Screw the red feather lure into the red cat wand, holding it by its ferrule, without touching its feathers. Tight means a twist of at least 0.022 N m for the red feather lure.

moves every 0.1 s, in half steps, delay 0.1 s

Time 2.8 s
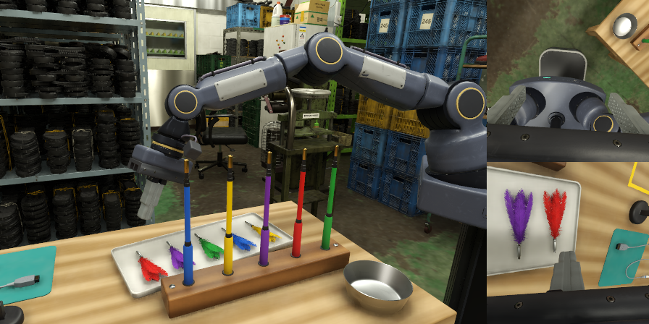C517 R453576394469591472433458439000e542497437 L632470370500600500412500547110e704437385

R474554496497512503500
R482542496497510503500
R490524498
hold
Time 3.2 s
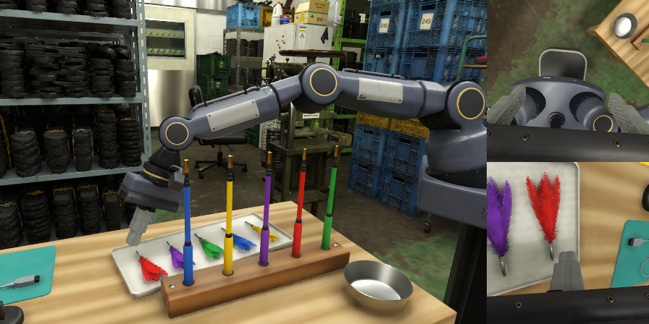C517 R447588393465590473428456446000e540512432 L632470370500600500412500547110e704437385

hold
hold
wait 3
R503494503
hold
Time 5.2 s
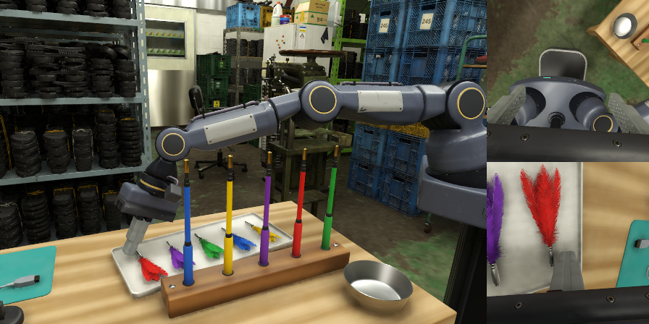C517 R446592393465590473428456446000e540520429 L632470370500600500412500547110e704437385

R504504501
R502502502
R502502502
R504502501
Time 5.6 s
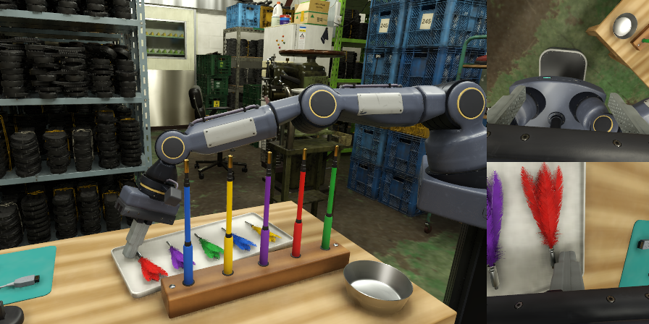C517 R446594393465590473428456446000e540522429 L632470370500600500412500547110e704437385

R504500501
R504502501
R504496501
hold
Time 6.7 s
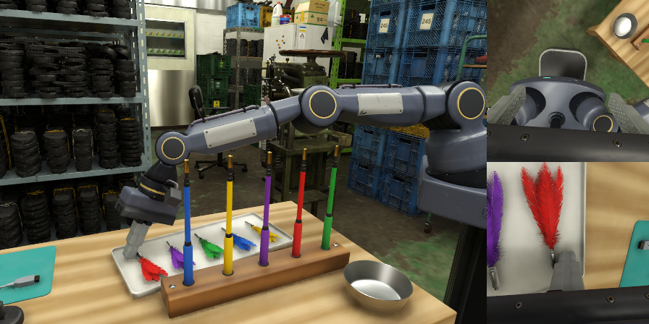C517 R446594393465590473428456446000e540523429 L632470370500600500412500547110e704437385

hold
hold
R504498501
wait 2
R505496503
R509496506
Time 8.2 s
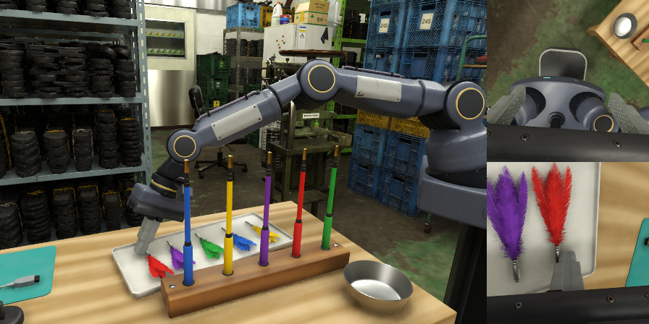C517 R451593396465590473428456446000e540509435 L632470370500600500412500547110e704437385

R518498510
R516498510
R514500509
R509498508
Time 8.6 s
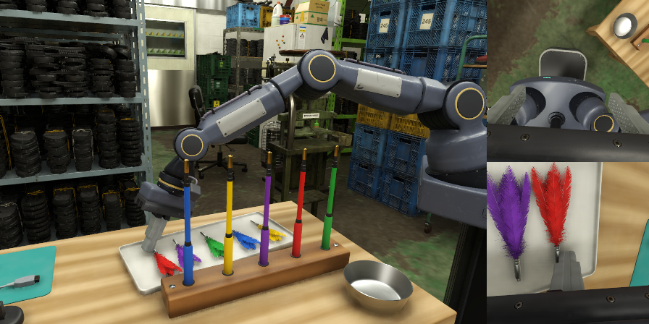C517 R454593398465590473428456446000e540504438 L632470370500600500412500547110e704437385

R507498504
R504498501
hold
hold
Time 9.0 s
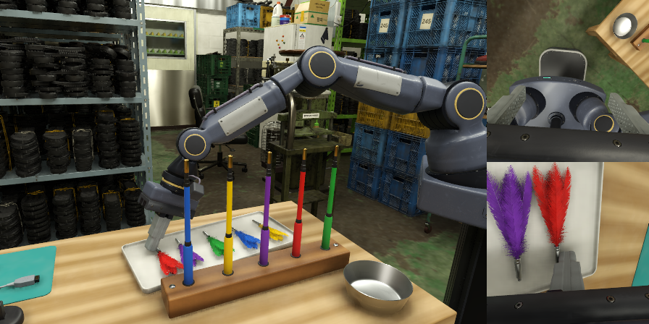C517 R455593399465590473428456446000e540503439 L632470370500600500412500547110e704437385

hold
hold
R504484499503500497510
R504472499506502491512
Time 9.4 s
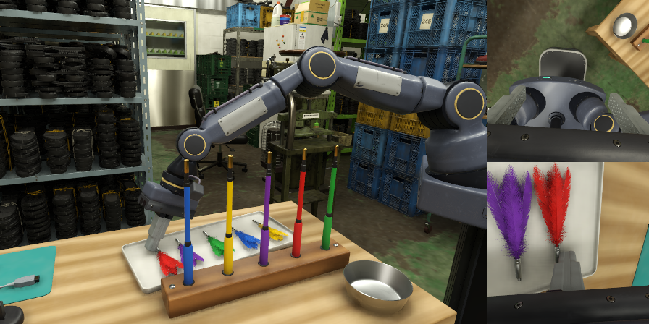C517 R455594399465590473428456446000e540503439 L632470370500600500412500547110e704437385

R506474501511502488500
R512484503514502483511
R514492503514502481500
R512496503512502482503
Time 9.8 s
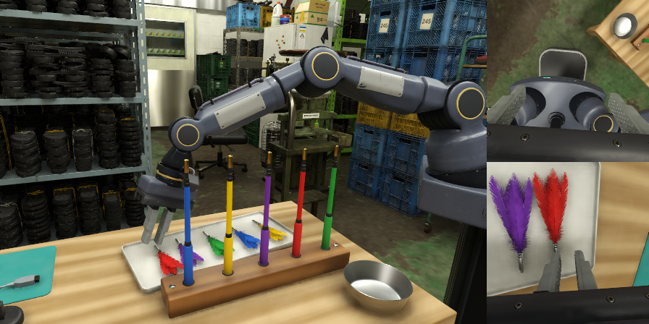C517 R456589399473594481424467444019e541504434 L632470370500600500412500547110e704437385

R512500503512502484500
R512500503509500486500
R510498502506500493500
hold
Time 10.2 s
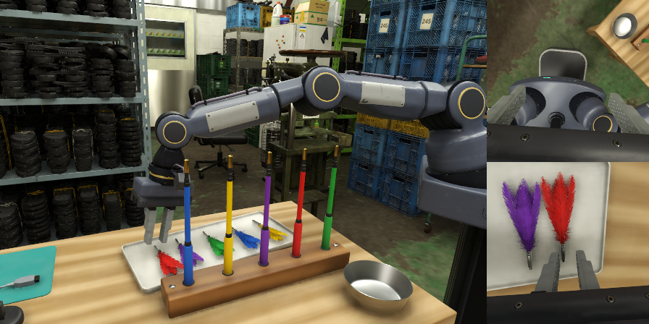C517 R458589400485598489420481443022e540515428 L632470370500600500412500547110e704437385

hold
hold
R502498500500500500494
R504502501
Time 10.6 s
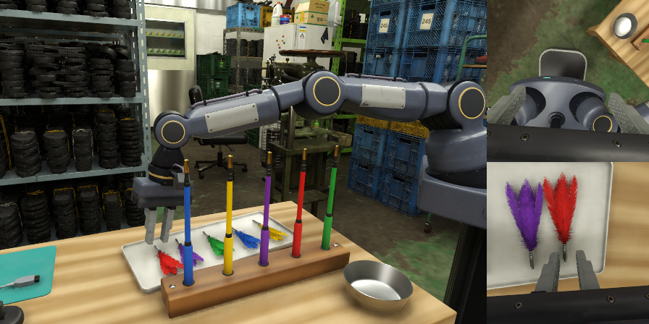C517 R458589400486598490420483442022e540515428 L632470370500600500412500547110e704437385

R504506501500502500500
R503506503500504500500
R503506503
R503506503
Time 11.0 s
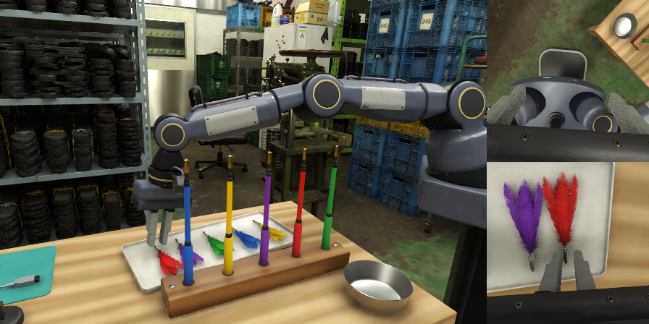C517 R458591400486599490419483444016e540516427 L632470370500600500412500547110e704437385

R504506501
R504504501
R504504501
R504504501
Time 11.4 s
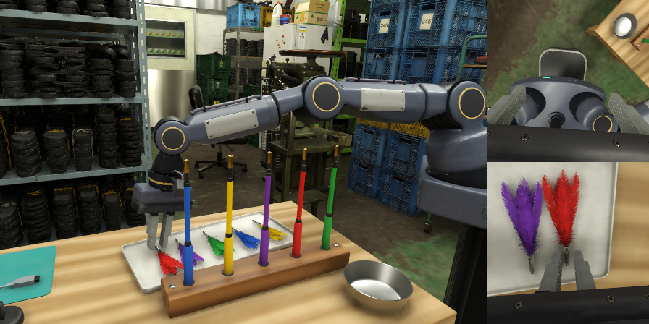C517 R458593400486599490419483444016e540518427 L632470370500600500412500547110e704437385

R504502501
R502500500
R502500502
R504502501
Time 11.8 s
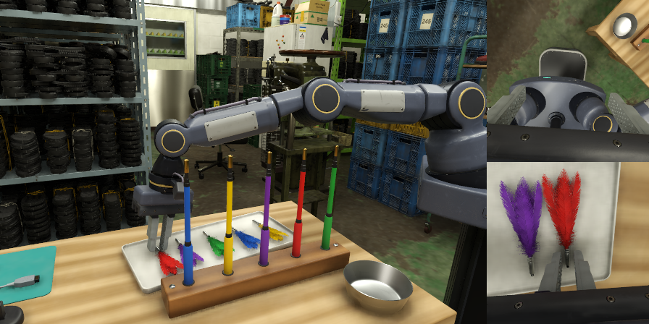C517 R458594400486599490419483444016e540519427 L632470370500600500412500547110e704437385

hold
R504496501
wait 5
R504498501500500500484
hold
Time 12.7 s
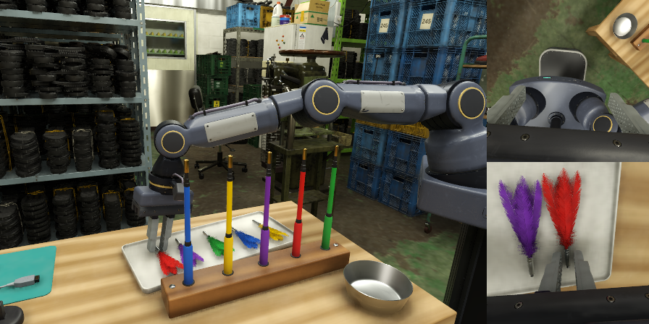C517 R458594400486599490419483444016e540519427 L632470370500600500412500547110e704437385

hold
hold
hold
hold
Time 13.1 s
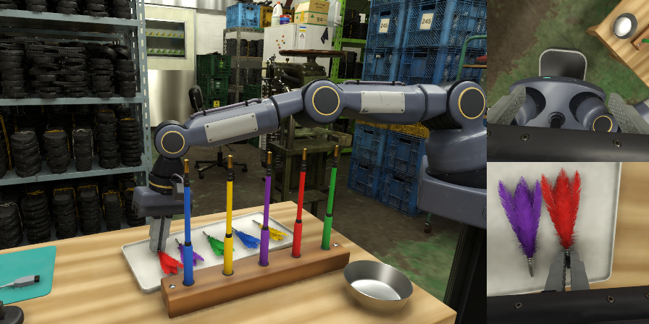C517 R458594400486599490419483444006e540519427 L632470370500600500412500547110e704437385

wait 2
R504496501 L504496501
R504484501e500484502 L504486501e498488500
R502466500e500468502 L504470501e498470500
R502450502e500456500 L504456501e496458499
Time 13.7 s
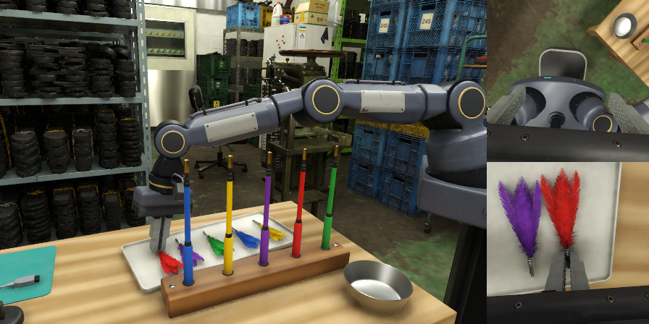C517 R458593400486599490419483444006e540518427 L632468370500600500412500547110e704436385

R504448501e500452500 L504448501e494456501
R504448499e500454500 L504450501e494458501
R504454501e500458500 L502456502e498458500
R504472501e500474498 L504472501e502462498
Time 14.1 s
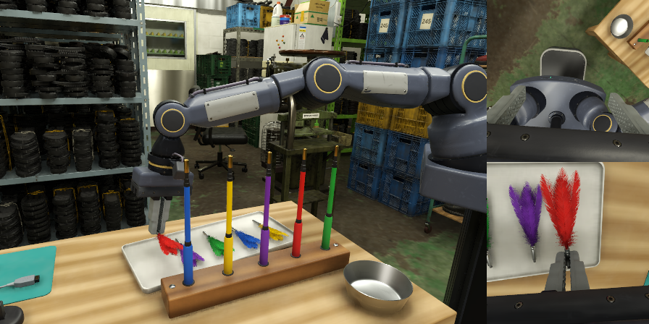C517 R458583400486599490419483444006e540507427 L632458370500600500412500547110e704427385

R504488501 L504488501
hold
hold
hold
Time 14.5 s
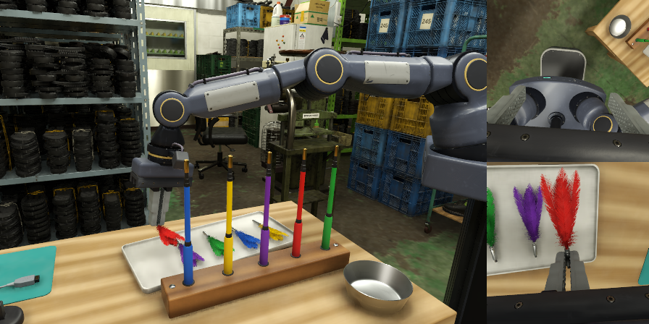C517 R458580400486599490419483444006e540504427 L632455370500600500412500547110e704422385

hold
R521476509491500492500
R537456516483500482500
R551436521475498474500
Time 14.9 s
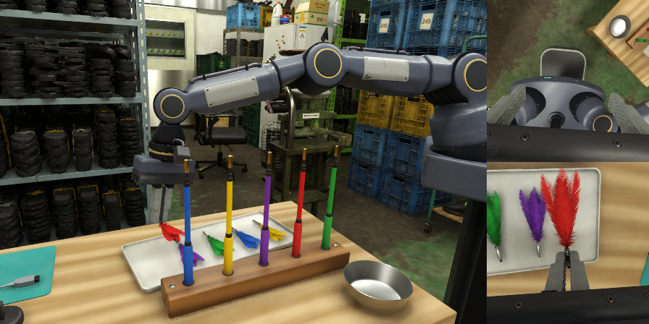C517 R460577401490599487418484444006e540502429 L631455370500600500412500547110e704422385

R563428522470496467500
R570418519467496462500
R575412514462496459500
R574412506458496458500
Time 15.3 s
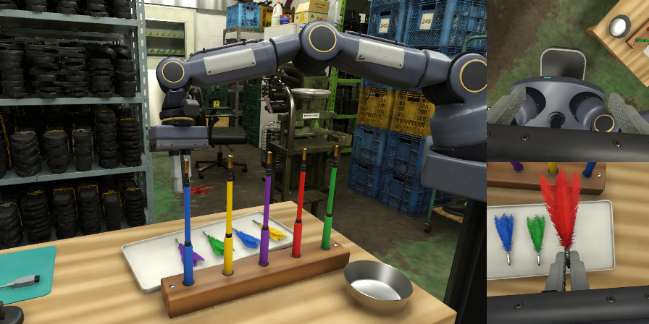C517 R473561405515593465417493445006e540490440 L632455370500600500412500547110e704422385

R570416499456498460500
R566420488453498461500
R564424477451498463500
R562432468450500465500
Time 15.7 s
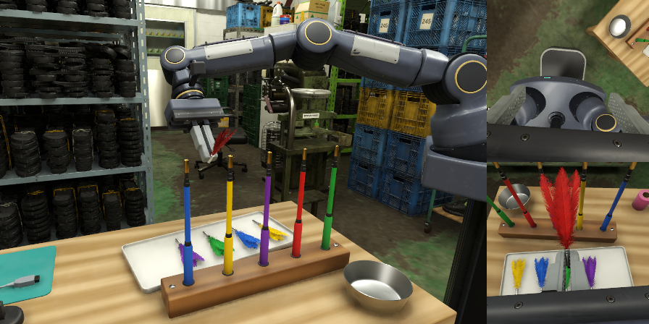C517 R487544404539569439416499445006e540488451 L632455370500600500412500547110e704422385

R559438466450502467500
R562446468451502469500
R566452471455502472500
R564464477460502477500
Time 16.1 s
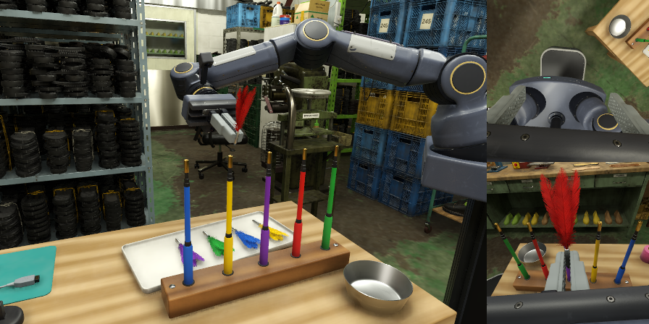C517 R500532397551533420416500446006e542487460 L632455370500600500412500547110e704422385

R559474484467500481500
R551484491475500484500
R541490492482500488500
R525494497
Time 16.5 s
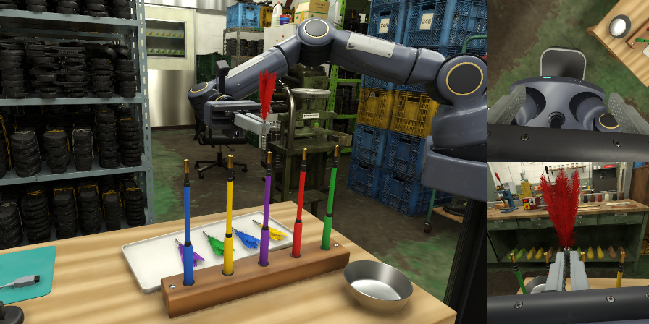C517 R511527394553507416415500447006e544486468 L632455370500600500412500547110e704422385

R510498500496500499500
hold
R502498500500500500500
hold
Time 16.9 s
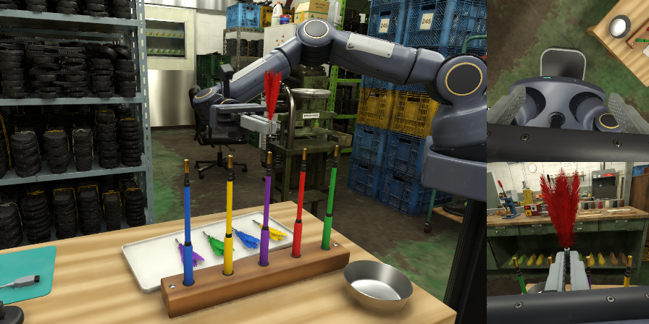C517 R513527393553504415415500447006e545486470 L632455370500600500412500547110e704422385

R506498499
R518498494
R531498488e508486512
R545498481e511480515
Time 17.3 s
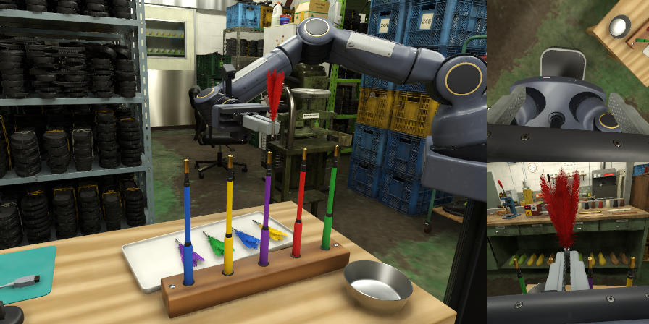C517 R515527392553504415415500447006e545485470 L632455370500600500412500547110e704422385

R552498478e512476513
R552502478
R543504483502500500500
R529508488
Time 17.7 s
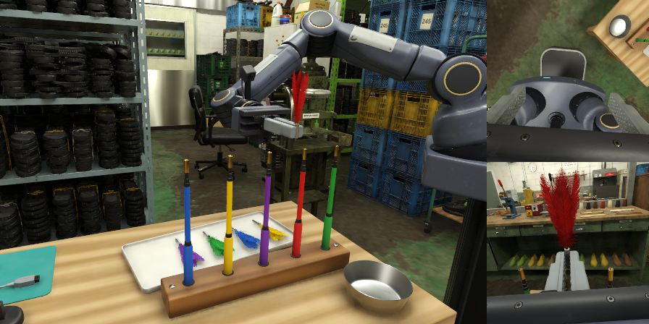C517 R525528388553504415415500447006e547480473 L632455370500600500412500547110e704422385

R518510494
R511508498
hold
hold
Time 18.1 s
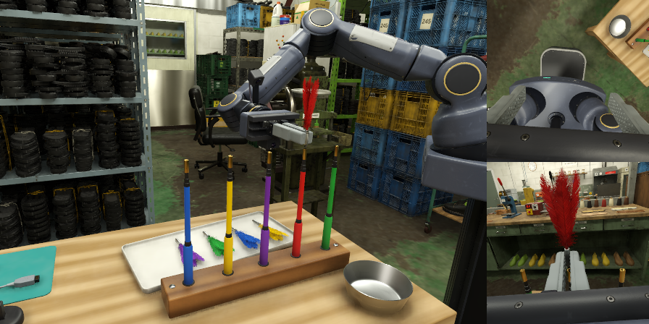C517 R528530386553505415415500447006e548479473 L632455370500600500412500547110e704422385

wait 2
R502500500
hold
R502500500
R502500500
R502502500
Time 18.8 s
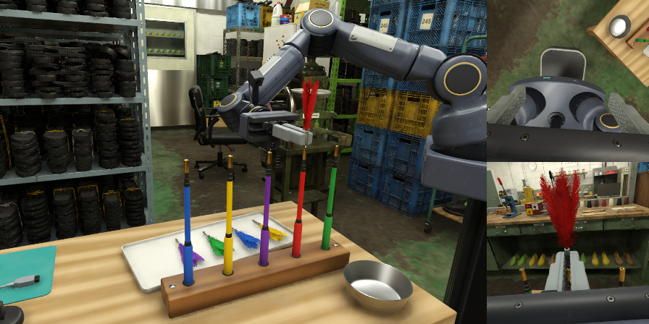C517 R528530386553505415415500447006e547480473 L632455370500600500412500547110e704422385

hold
R504500501
hold
R504500501
hold
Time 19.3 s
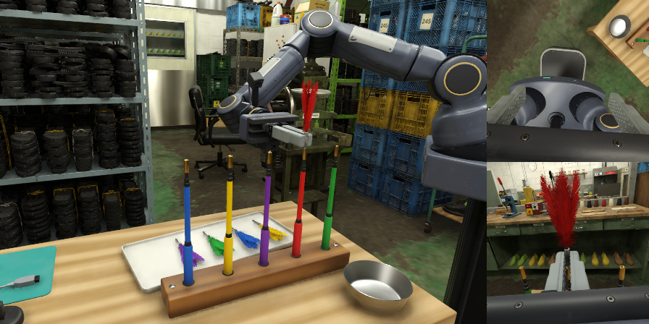C517 R528531386553505415415500447006e547480473 L632455370500600500412500547110e704422385

hold
R504502501
hold
R502498500500500500500
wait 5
R504498499500508500500
R504498499500516502500
